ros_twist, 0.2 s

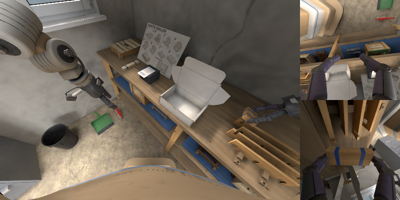R 316 -458 135, 15 53 -83, -62 71 34, 104, tips 0 -61 146, 0 59 147. L 365 168 182, 17 -24 -96, 82 57 0, 50, tips 0 33 146, 0 -33 146. Base. Head 0 52. Camera 98 -2 532, 61 0 -79, 0 -100 0

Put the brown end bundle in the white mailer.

right_twist: {linear: {x: -0.113, y: 0.186, z: 0.003}, angular: {x: 0.53, y: 0.20, z: -0.29}}
right_gripper: {position: 0.089}
right_thumb: {thumb_x: 0.000, thumb_y: 0.000, thumb_z: 0.000}
right_index: {index_x: 0.000, index_y: 0.000, index_z: 0.000}
left_twist: {linear: {x: 0.000, y: 0.000, z: 0.000}, angular: {x: 0.00, y: 0.00, z: 0.00}}
left_gripper: {position: 0.050}
left_thumb: {thumb_x: 0.000, thumb_y: 0.000, thumb_z: 0.000}
left_index: {index_x: 0.000, index_y: 0.000, index_z: 0.000}
cmd_vel: {linear: {x: 0.000, y: 0.000}, angular: {z: 0.00}}
head: {pan: 0.00, tilt: 0.00}
